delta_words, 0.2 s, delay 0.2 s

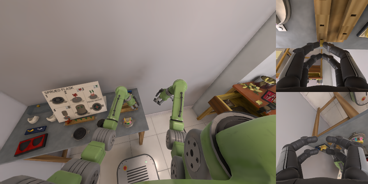R 159 636 449, -39 89 24, -46 4 -89, 19, tips 19 -17 130, 18 17 131, -18 17 131, -18 -17 131. L -14 727 442, 42 90 10, -22 0 98, 4, tips 19 8 147, 18 -12 147, -18 -5 145, -18 6 145. Base. Camera 779, 0 77 64, 100 0 0

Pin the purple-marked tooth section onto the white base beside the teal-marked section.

R right 0 close 1t500500500i500500500m500500500r500500500 L left 3 up 33 near 7 ccw 8 close 4t500491496i500513495m500509496r500491496 B500500500
